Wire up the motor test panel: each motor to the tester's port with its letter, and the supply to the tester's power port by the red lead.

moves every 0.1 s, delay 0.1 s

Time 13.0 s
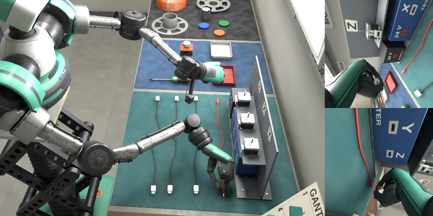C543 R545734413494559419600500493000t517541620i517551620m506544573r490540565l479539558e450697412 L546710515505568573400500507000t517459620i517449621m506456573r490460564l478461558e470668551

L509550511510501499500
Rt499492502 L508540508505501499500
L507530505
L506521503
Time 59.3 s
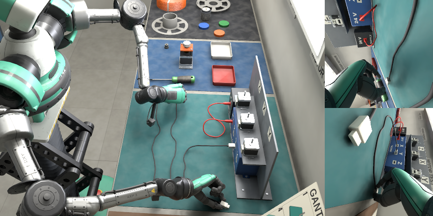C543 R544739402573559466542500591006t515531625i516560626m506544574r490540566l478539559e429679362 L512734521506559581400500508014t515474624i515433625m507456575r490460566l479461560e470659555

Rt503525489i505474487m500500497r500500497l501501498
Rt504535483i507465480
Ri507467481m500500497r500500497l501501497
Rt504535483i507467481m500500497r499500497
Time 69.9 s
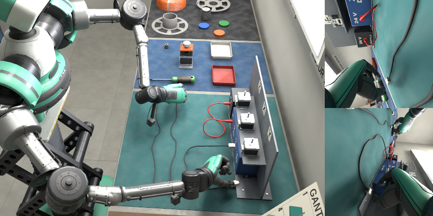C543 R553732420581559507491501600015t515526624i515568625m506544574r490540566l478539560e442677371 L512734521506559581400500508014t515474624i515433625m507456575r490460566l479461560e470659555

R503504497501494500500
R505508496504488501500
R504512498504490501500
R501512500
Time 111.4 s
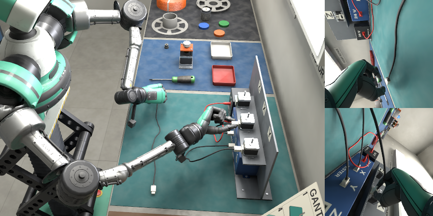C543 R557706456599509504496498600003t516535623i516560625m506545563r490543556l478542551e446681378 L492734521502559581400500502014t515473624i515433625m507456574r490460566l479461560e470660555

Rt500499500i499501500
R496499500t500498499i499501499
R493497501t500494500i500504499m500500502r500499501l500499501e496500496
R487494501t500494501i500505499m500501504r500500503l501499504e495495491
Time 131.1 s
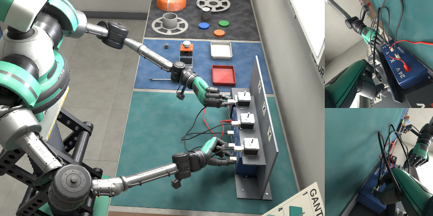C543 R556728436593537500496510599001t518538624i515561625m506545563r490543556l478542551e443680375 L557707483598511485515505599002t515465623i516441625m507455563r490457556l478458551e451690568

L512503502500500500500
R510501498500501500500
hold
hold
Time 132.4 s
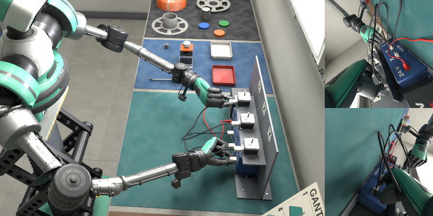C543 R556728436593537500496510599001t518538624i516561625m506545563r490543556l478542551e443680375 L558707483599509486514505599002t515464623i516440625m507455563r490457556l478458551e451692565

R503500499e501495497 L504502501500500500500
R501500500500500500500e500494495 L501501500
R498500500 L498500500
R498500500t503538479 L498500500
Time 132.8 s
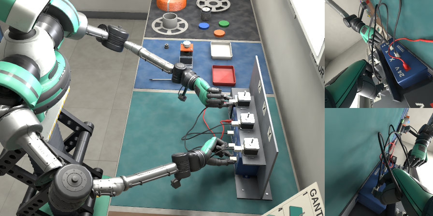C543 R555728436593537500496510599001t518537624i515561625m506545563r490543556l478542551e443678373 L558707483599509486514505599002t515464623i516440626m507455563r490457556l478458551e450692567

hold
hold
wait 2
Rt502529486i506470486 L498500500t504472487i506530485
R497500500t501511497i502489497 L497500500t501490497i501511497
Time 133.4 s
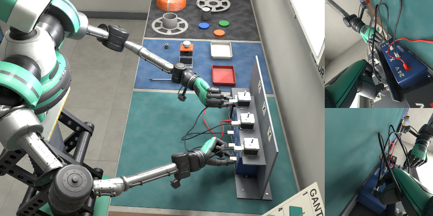C543 R555728436593537500496510599001t518537624i515561625m506545563r490543556l478542551e443678373 L558707483599509486514505599002t515465623i516441626m507455563r490457556l478458551e450692567

Rt500499500i500501500 L496500500t500501500i500499500
R497499500t500499500i500501500 Li500499500
R496499500t500499499i500501499 L496499500t501501499i501499499
R495499501t500499499i500501499 L495498500t500502500i500499500
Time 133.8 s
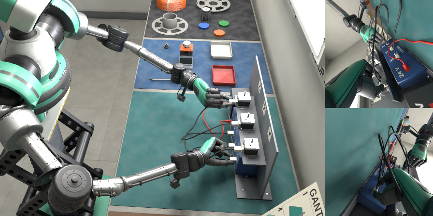C543 R554728436593537500496510599005t518535624i515564626m506545563r490543556l478542551e443678373 L557708484599509486514505599006t514467623i516438626m507455563r490457556l478458551e449692568

R493500501t500493500i500505500m500500502r500499501l500499501 L493496501t501505500i500495500m500500502r500501501l500501501
R488499502500500501500t499490500i500508500m500501504r500500503 L488493501t500511501i499490500m500499504r500500503l500500503
R477496504500500504500t498492500i500505500m500499505r500499504l501498505 L475484503501500503500m500501506r500501504l501502505
R466493507501499508500t498496500i499500500m500498508r500499503l501499504 L462477506502499507500m499500506l501501503
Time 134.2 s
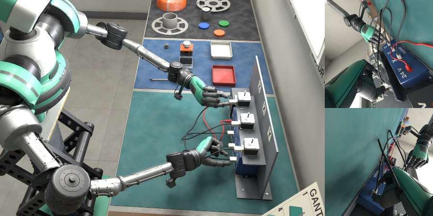C543 R551728437592538500496510599016t517527624i515570625m506546566r490543558l478541552e442676371 L553706484599509486514505599017t515474624i515431626m507455566r490457558l478459553e448692570

R460491507501500510500i500498500m500498507r500497504 L455474512503498512500m499501505r500503504l501502504
R460491507501500512500m500499504r500498504l500500502 L454476516504497514500m500500502r500502504
R467491504501501510500m500500502r500499505 L456479521504497515500t501501500m500500502r500501504
R474493504501500508500m500500502r500500502l500500502e498471498 L458482524504497515500m500500502l500500502
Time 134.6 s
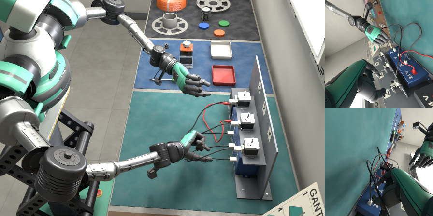C543 R533725439586552501495508600017t515525624i515569625m506543573r490540564l478540557e444650366 L533695490596528490510502600022t515478624i515427626m506456571r490460564l479461558e445665588

R481494503500500505500r500500502e497481498 L465486524503498512500m500501503r500500502e476460522
R486496502l500500502e497489498 L473491521502498509500m500500502
R493497501500500501500e499493500 L483494517501499505500m500500501
L489498513
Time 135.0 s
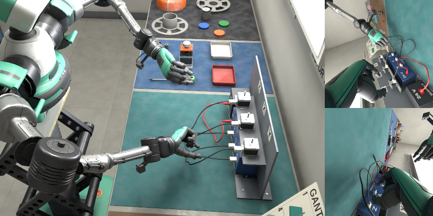C543 R527723440583555500494507600017t515525624i515569625m506543574r490540566l478540558e443644365 L521691498592540494506501600022t515479624i515427626m506456574r490460566l479461560e437654595

Rl501500501 L495496507
hold
hold
hold
hold
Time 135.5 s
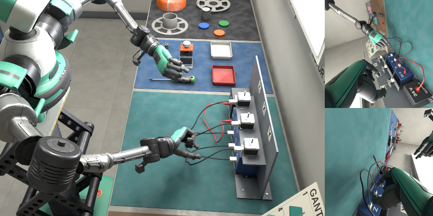C543 R527723440583556501494507600017t515525624i515569625m506543574r490540566l479539559e443644365 L519691501591541494507500600022t515479624i515427626m506456574r490460566l479461560e433653597

hold
R500499501
hold
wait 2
R494493500t500496500i500503500
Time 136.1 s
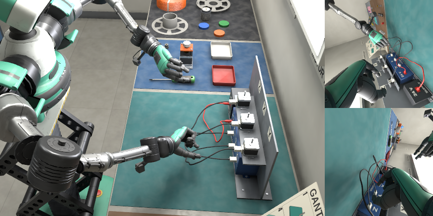C543 R527723440583556501494507600017t515525624i515569625m506543574r490540566l479539559e443644365 L519691501591541494507500600022t515479624i515427626m506456574r490460566l479461560e433653597

R487485500 L500500500
R480473497
R475464494
R476458490e469470486
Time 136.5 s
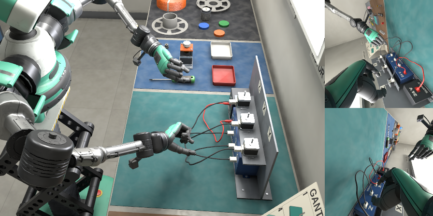C543 R521715439583556501494507600022t515521624i515572625m506543575r490540566l479539560e440637364 L520691501591541494507500600022t515479624i515427626m506456574r490460566l479461560e433653597

R482466491e471483486
R491482495500499500500
R498496499
hold
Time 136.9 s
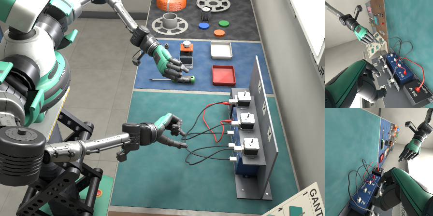C543 R515704436583555501494507600022t515521624i515572625m506543575r490540566l479539560e430629359 L519691501591541494507500600022t515479624i515427626m506456574r490460566l479461560e433653597

hold
hold
hold
hold
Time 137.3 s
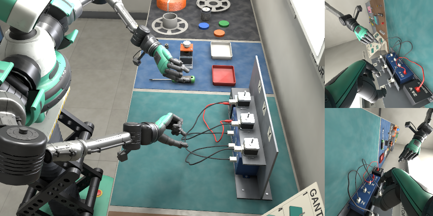C543 R515704437583556501494507600022t515521624i515572625m506543575r490540566l479539560e430629359 L519691501591541494507500600022t515479624i515427626m506456574r490460566l479461560e433653597

hold
hold
hold
hold
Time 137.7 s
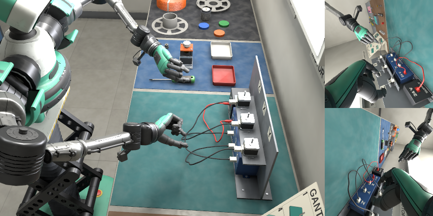C543 R515704437583556501494507600022t515521624i515572625m506543575r490540566l479539560e430629359 L519691501591541494507500600022t515479624i515427626m506456574r490460566l479461560e433653597

hold
hold
hold
hold
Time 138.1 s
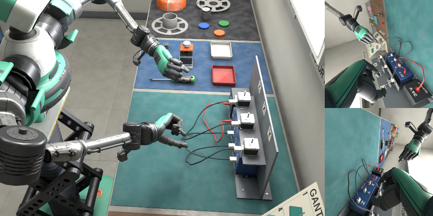C543 R515704437583556501494507600022t515521624i515572625m506543575r490540566l479539560e430629359 L519691501591541494507500600022t515479624i515427626m506456574r490460566l479461560e433653597

done
